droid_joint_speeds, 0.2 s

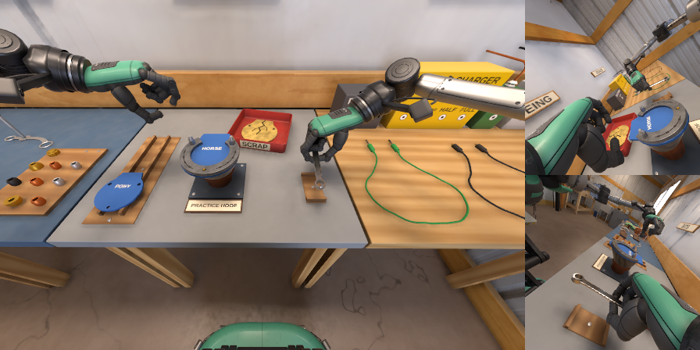R joints 114 55 -104 94 142 -65 -61, 495 -126 82, -16 18 -97, 2 98 18, 0, tips 17 45 105, 19 54 110, 6 45 64, -10 43 57, -22 41 52. L joints 95 71 -72 95 145 -57 -62, 548 201 185, 17 -51 -84, -26 80 -54, 16, tips 17 -25 106, 17 -69 108, 6 -44 74, -10 -40 66, -22 -39 59. Torso joints 171. Base. Head 0 34. Camera 183 0 372, 68 0 -73, 0 -100 0

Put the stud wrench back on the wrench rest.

[-0.25, -0.29, 0.10, -0.44, 0.04, -0.54, -0.69, 1.00, 0.000, 0.000, 0.000, 0.000, 0.000, 0.000, 0.000, 0.000, 0.000, 0.000, 0.000, 0.000, 0.000, 0.000, 0.000, 0.00, 0.00, 0.00, 0.00, 0.00, 0.00, 0.00, 0.84, 0.000, 0.000, 0.000, 0.000, 0.000, 0.000, 0.000, 0.000, 0.000, 0.000, 0.000, 0.000, 0.000, 0.000, 0.000, 0.000, 0.000, 0.000, 0.00, 0.00, 0.00]
